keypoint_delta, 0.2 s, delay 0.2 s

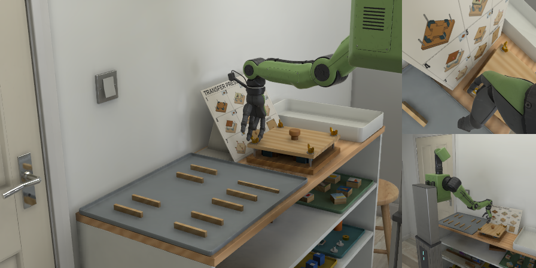R 141 648 1963, -29 79 -54, 36 62 70, 39, tips 15 8 124, 20 85 126, 6 40 64, -13 95 121. Base. Camera 766, -1 31 95, 100 2 0

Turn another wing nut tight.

R504501500487494499499505509t500500500i493518496m500500500r507483500 B500500500
